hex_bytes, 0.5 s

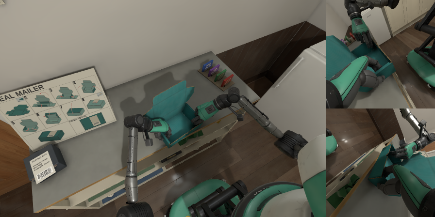R 195 740 404, -18 94 28, -84 1 -54, 18, tips 15 48 123, 23 82 126, 6 79 125, -10 42 58, -21 41 53. L 0 740 292, 7 99 -15, -89 -1 -45, 4, tips 16 -43 123, 23 -63 124, 7 -61 123, -11 -44 54, -22 -42 51. Base. Camera 1578, 0 85 53, 100 0 0

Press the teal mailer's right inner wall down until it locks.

8008008007ED8087EDFA88078437CB8027D78018077D87F57FB7FF7F27FD80D7F5800800800800800800FFD8657E68008037FA7FF800800800800800800800800800800800800
